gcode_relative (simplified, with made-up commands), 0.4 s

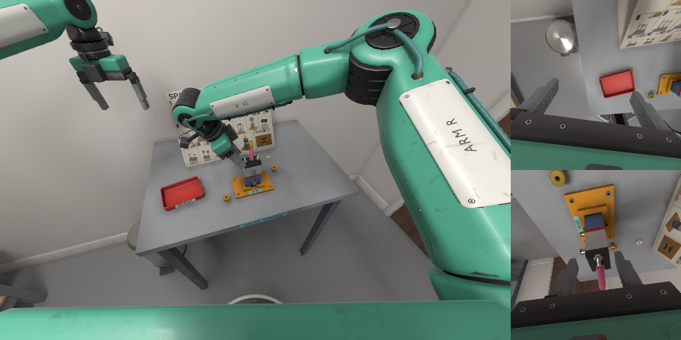R 549 48 158, 14 -47 -87, 96 28 0, 56. L 625 379 302, 0 0 -100, 0 -100 0, 110. Camera 136 2 529, 69 -1 -72, -1 -100 0

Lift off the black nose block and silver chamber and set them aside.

T1 G91 G1 X3.0 Y-4.5 Z-2.2 A-0.6 B-0.3 C0.0 S56.0
T2 G91 G1 X0.0 Y0.1 Z0.0
